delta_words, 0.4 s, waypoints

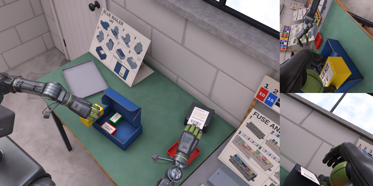R 225 1033 627, 41 46 79, 21 -89 41, 29, tips 15 25 124, 21 69 125, 4 69 125, -13 69 122, -27 71 109. L -231 1027 715, 34 85 41, -78 1 63, 45, tips 15 -16 124, 21 -76 125, 4 -76 125, -13 -71 122, -27 -72 109. Base. Camera 2012, 0 77 64, 100 0 0

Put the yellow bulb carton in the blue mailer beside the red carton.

R right 1 down 1 tipaway 0 close 1t500500500i500500500m500500500l500500500 L right 141 down 20 near 30 tipnear 1 cw 1 close 15t500487498i500507499m500505499r500501500l500500500 B500500500
